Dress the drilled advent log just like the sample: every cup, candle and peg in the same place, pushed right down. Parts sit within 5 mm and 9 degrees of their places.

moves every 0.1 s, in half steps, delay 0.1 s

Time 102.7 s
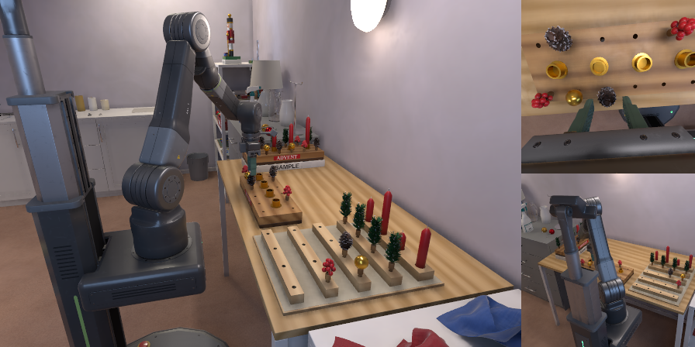C520 R494603543500600500522500402046e450483488

R543464414
R548484403
R550498400
R550504400
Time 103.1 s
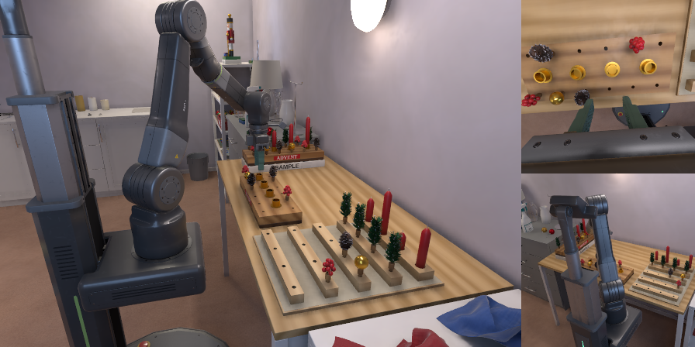C520 R502599526500600501522501402046e452480477

R552504401
R550504400
R550502400
R552502401
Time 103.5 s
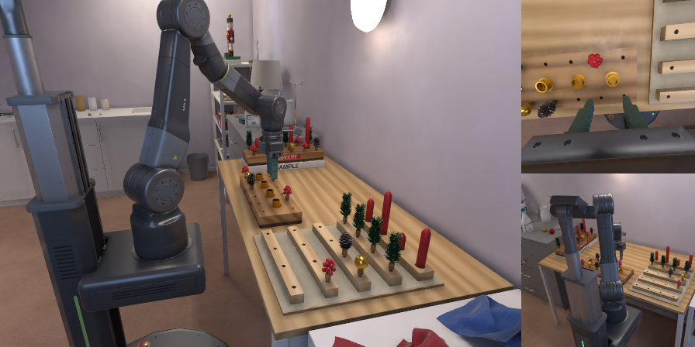C520 R514600502499600501522501402046e455478469

R552504401
R552504401
R550504400
R550504400
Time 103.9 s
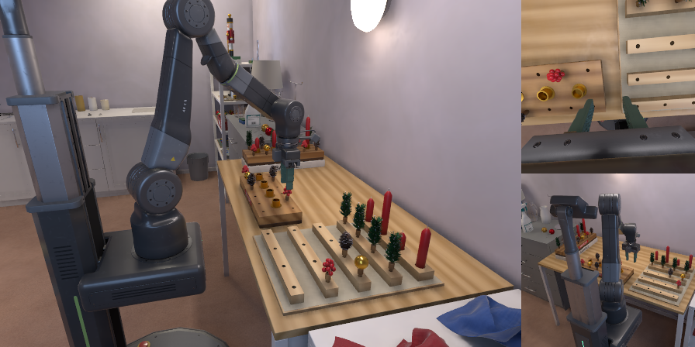C520 R525601481500600501522501402046e460479463

R552504401
R552502401
R552504401
R552504401
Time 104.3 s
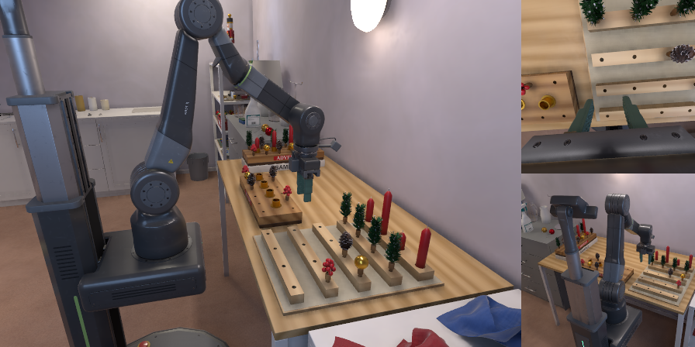C520 R535601463500600501522501402046e468480457

R552504401
R552502401
R552502401
R551502403
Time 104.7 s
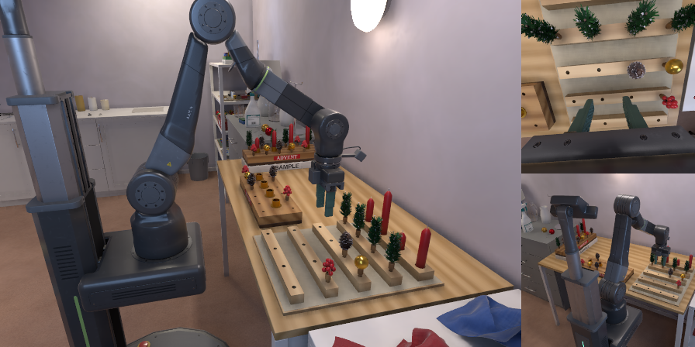C520 R546602442500600501522501402046e478484450

R548504403
R545512411
R539520423
R530530441
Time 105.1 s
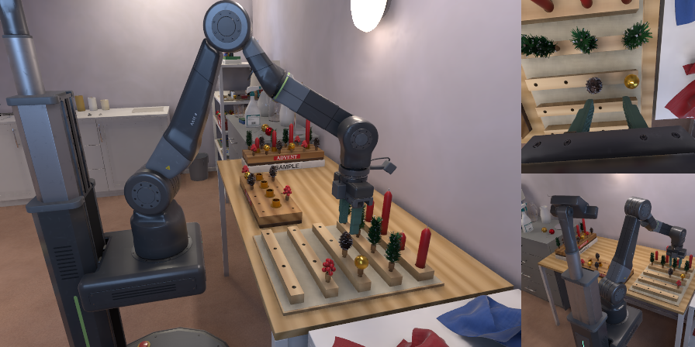C520 R557604422500600501522501402046e488489441

R521536459
R512534477
R503526490
R499514497
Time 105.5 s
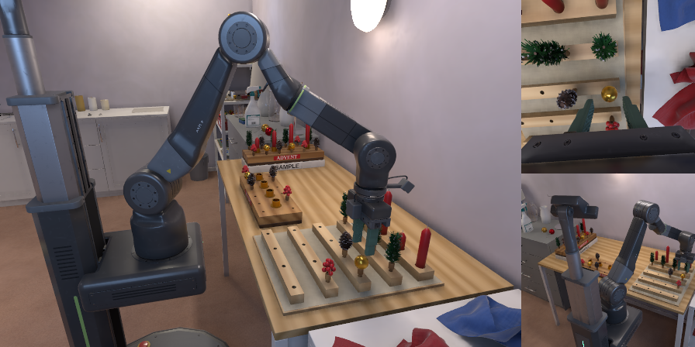C520 R561611414500600501522501402046e494494438

R497504501
hold
hold
hold
hold
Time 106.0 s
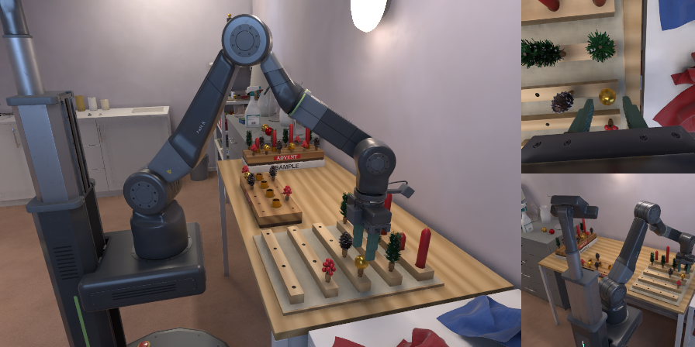C520 R561613414500600500522500402046e494494438

R496498503
hold
R498498504
hold
hold
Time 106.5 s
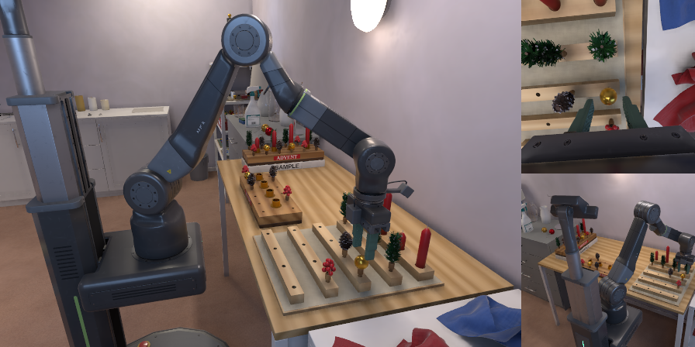C520 R561613414500600500522500402046e494494438

hold
R498512499500500500497
R498526499
R498536499
R497538501
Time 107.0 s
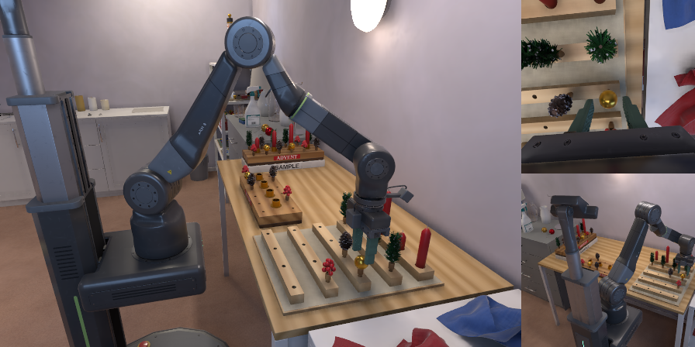C520 R561618414500600500522500402043e497496438

R497532501500500500497
R497520501
R497510501500500500497
hold
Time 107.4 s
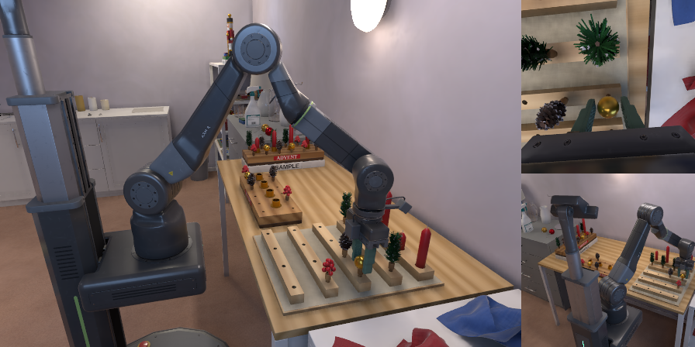C520 R561623414499600500522501402037e500499438

R497498501499500497497
hold
R499498502500500500497
hold
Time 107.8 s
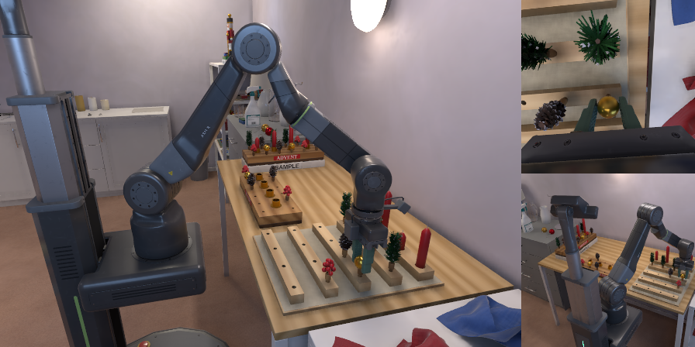C520 R561623414500600500522500402033e500498438

R499498502500500500497
R497496501
R497484501
R498466499
